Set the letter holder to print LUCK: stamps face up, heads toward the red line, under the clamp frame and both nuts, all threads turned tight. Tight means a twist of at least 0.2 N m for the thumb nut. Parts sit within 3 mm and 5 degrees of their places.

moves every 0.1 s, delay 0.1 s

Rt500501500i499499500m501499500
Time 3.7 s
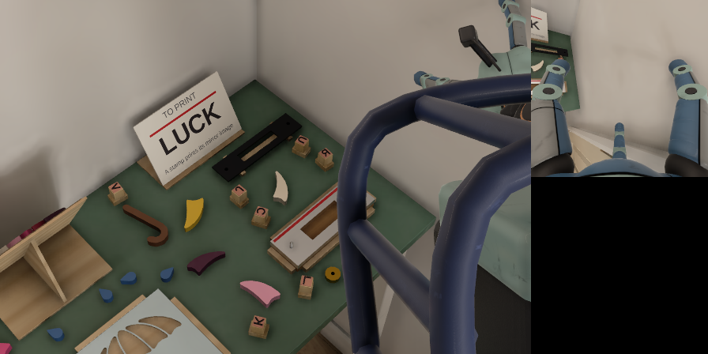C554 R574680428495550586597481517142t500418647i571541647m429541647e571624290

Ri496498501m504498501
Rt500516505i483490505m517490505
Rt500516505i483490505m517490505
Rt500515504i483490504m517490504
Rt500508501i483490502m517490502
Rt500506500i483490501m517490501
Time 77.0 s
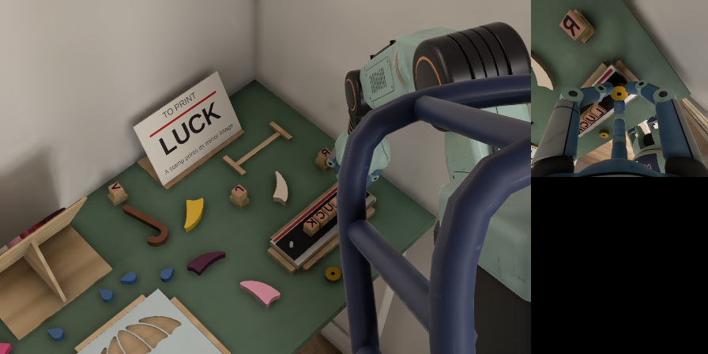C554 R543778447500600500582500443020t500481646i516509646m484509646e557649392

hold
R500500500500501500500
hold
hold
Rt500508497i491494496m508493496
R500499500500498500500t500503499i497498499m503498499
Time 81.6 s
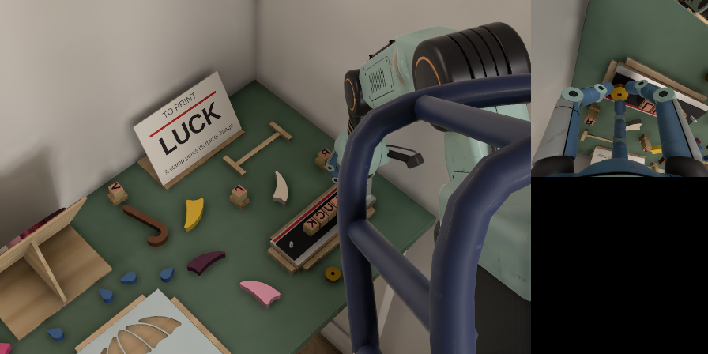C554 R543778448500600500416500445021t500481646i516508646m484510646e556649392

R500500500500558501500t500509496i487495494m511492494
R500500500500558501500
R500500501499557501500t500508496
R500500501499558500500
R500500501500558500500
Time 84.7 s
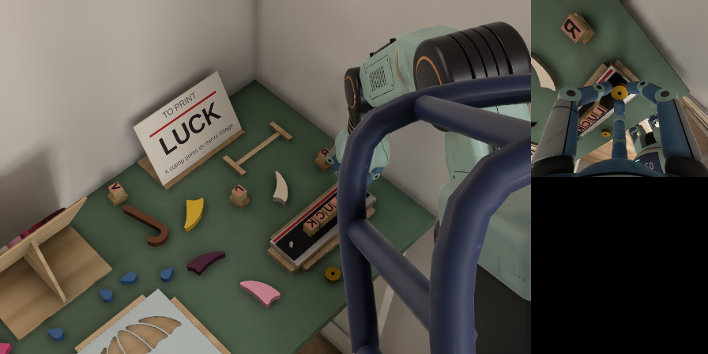C554 R543777448500600500588500452026t500479646i518510646m482511646e557649392

R500500500500444500500t500499500i502501500m499501500
R500500500500443500500
R500500500500441500500t500498501i502501501
R500500500500442500500m499500501
R500500500500443500500
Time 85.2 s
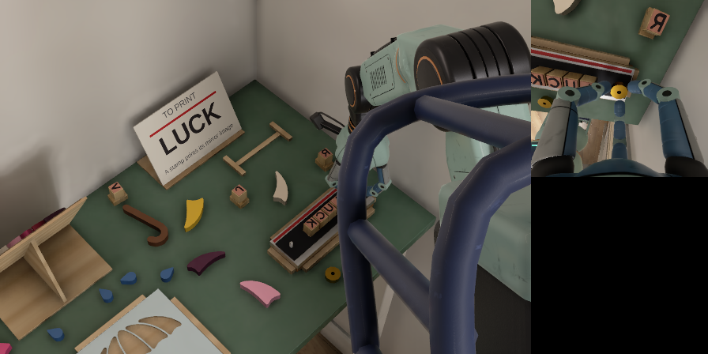C554 R543777448500600500584500554030t500477646i520511646m481512646e557648392

R500500500501443500500
R500500500501442500500
R500500500500441499500
R500500500500443499500
R500500500500443500500
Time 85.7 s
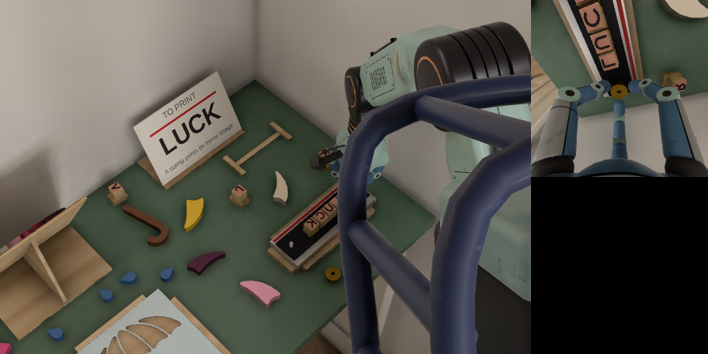C554 R543777448500600500492500600031t500476647i521512647m480512647e557648392

R500500500500443500500
R500500500500442499500
R500500500500443499500
R500500500500442500500
R500500500500442500500
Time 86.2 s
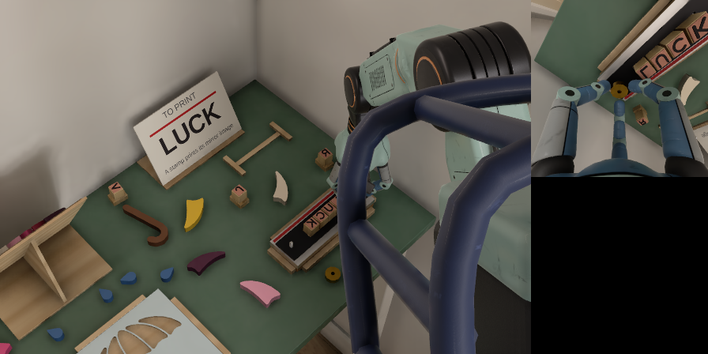C554 R543777448500600500409500541031t500476647i521512647m480512647e557648392

R500500500500442500500
R500500500500442499500
R500500500501442499500
R500501500501442500500
R500501500500444500500
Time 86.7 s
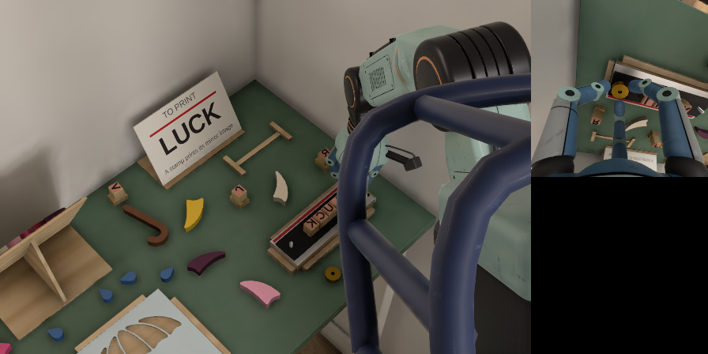C554 R543777448500600500421500438031t500476647i521512647m480512647e557648392

R500502500500456500500
R500502500500470500500
R500502500500484500500
hold
R500500500
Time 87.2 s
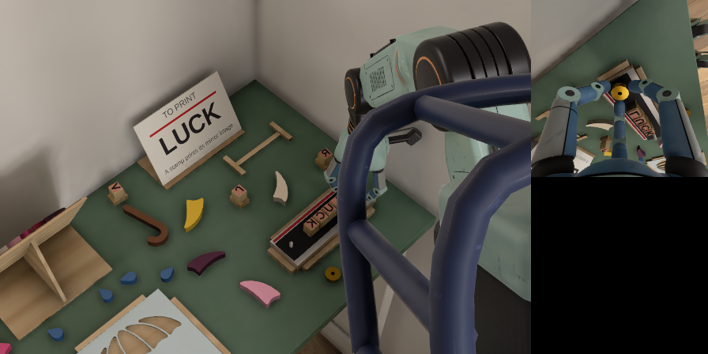C554 R543778448500600500470500405031t500476647i521512647m480512647e557649392

hold
Rt500505500i495497500m505497500
hold
R500501500t500506500i495497500
Rt500502499i497498498m504498498
R500502500500502500500t500505497i492495495m509495495
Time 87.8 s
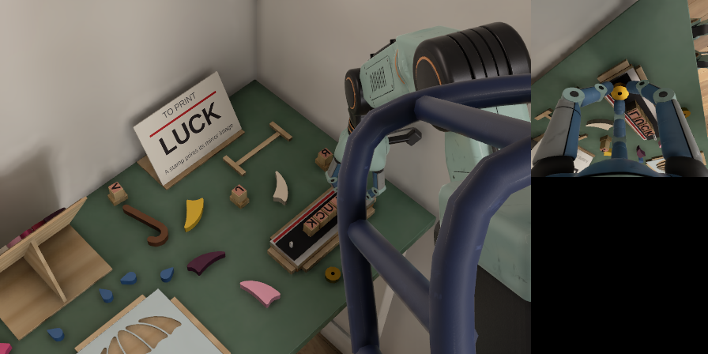C554 R543778448500600500470500405023t500481647i517510647m483510647e557649392

R500502500500513500500t500508495i488493493m512493493
R500501500500526500500m512493494
R500500500500540500500t500509496i487494494m512492493
R501500500500552500500
R501500500500557500500
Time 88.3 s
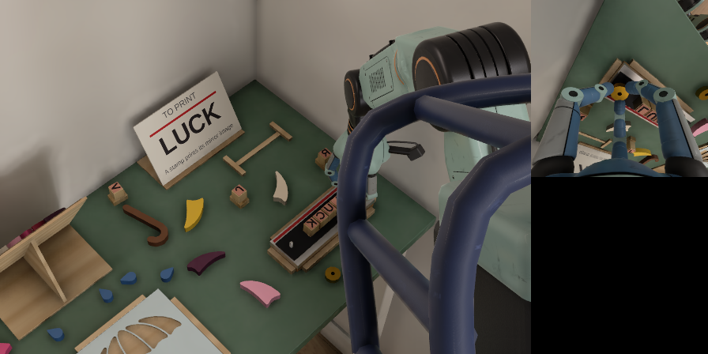C554 R543778448500600500430500428021t500482645i517509646m484509646e556649392

R500500500500558500500
R500500500500559501500
R500500500500558501500m512492494
R500500500499558500500
R500500500499558500500
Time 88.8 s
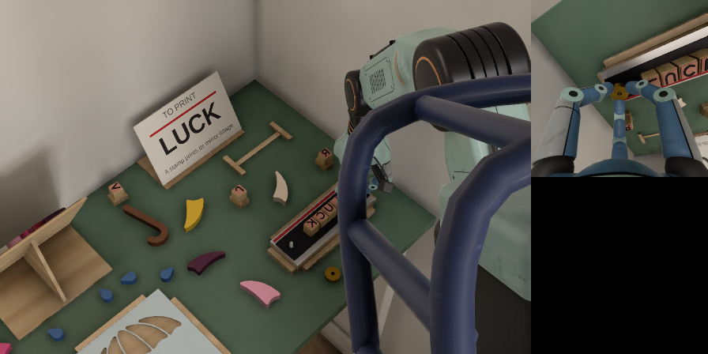C554 R544778448500600500408500538021t500482646i516509646m484509646e556649392

R500500500500558501500
R500500500500557501500
R500500500500557500500
R500500500500557500500
R499500500500558501500
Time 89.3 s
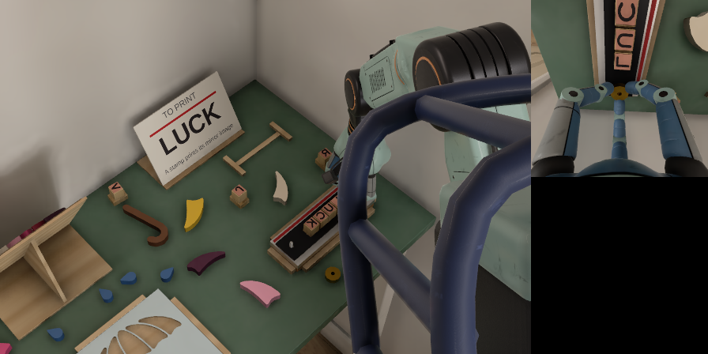C554 R544778448500600500479500598021t500482646i516509646m484509646e556649392

R500500500500559501500
R500500500500558500500
R500500500500558500500
R500500500500557501500
R500500500500558501500
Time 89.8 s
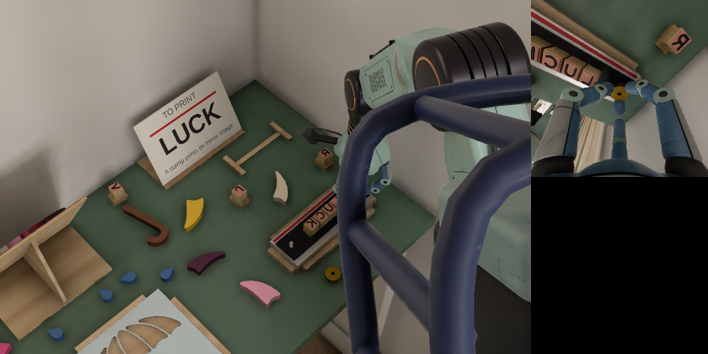C554 R544778448500600500577500564021t500482646i516509646m484509646e556649392

R500501500500558500500
R500501500500558500500
R500500500500558501500
R500500501500555501500
R500500501500545500500
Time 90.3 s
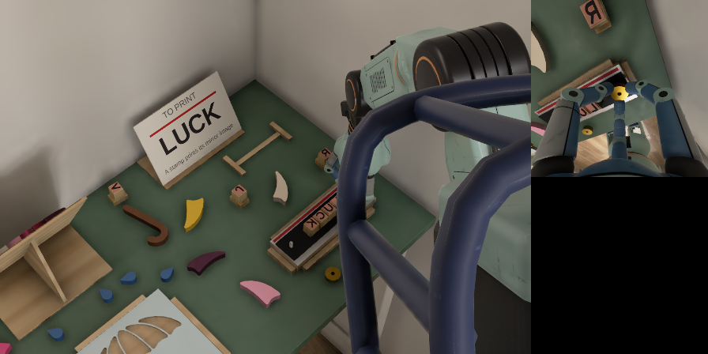C554 R543778447499600500593501463021t500482646i516509646m484509646e557649392

R500500500500531500500
R500500500500516500500i487495494m511491494
hold
hold
Rt500507497i491496496m509494496
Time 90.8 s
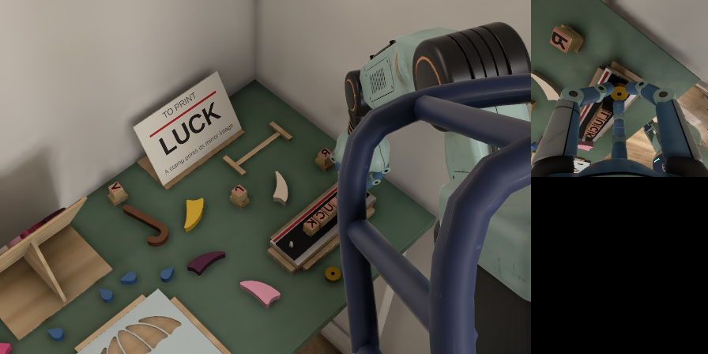C554 R543778448500600500572500430021t500482646i516509646m484508646e557649392

R500499500500498500500t500502499i497498499m503498499
R500497500500487500500t500499500i501500500m499501500
R500495500500474500500t500497500i503501500m498502500
R500496500500459500500
R500499500500448500500
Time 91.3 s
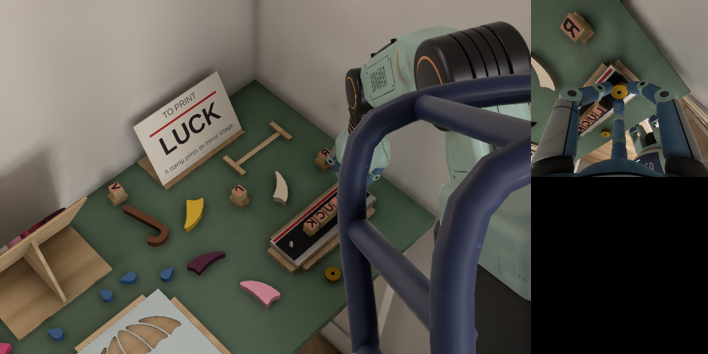C554 R543777448500600500588500452025t500479646i518510646m482510646e557648392

R500500500500443499500t500499500i501501500m498501500
R500500500500443499500t500499500i501501500
R500500500500442500500m499501500
R500500500500442500500m499501500
R500500500500442500500t500499500
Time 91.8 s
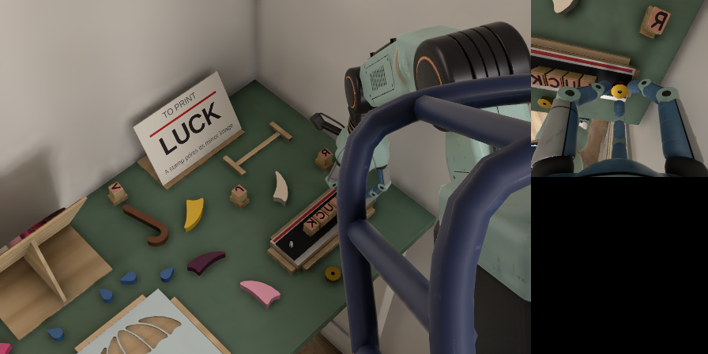C554 R543777448500600500585500553029t500478646i520511646m480511646e557648392

R500500500500443500500
R500500500500442500500
R500500500500442500500
R500500500500442500500
R500500500500443500500
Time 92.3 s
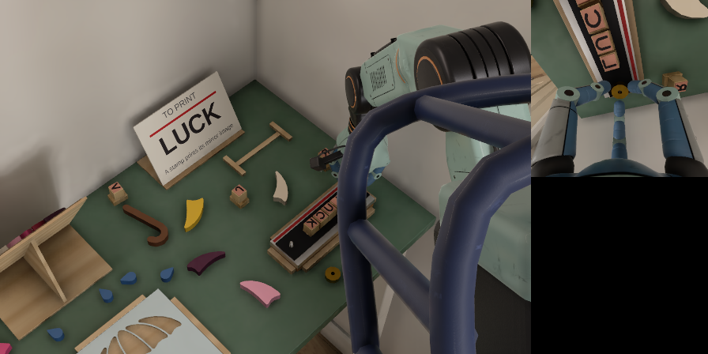C554 R543777448500600500493500600030t500477646i520511646m480512646e557648392

R500500500500442499500
R500500500501442499500
R500500500500442500500
R500500500500443500500
R500500500500442500500
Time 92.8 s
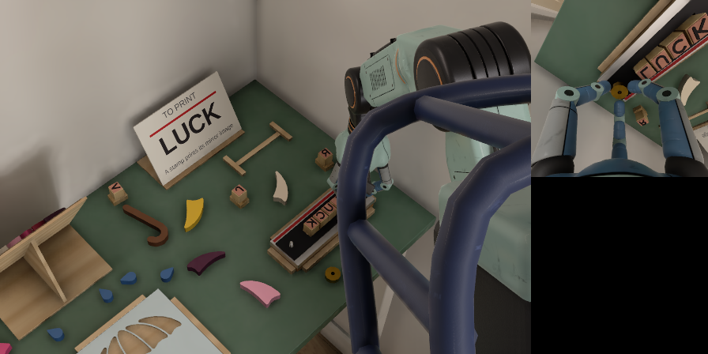C554 R544777448500600500409500541030t500477646i520511646m480512646e557648392

R500500500500442499500
R500500500501442499500
R500500500500442500500
R500500500500442500500
R500501500500444500500
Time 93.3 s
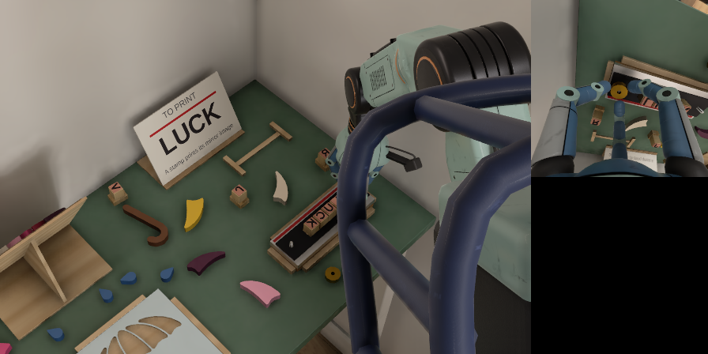C554 R544777448500600500421500439030t500477646i520511646m480512646e557648392

R500502500500456500500
R500503500501469500500
R500502500501484500500
hold
hold
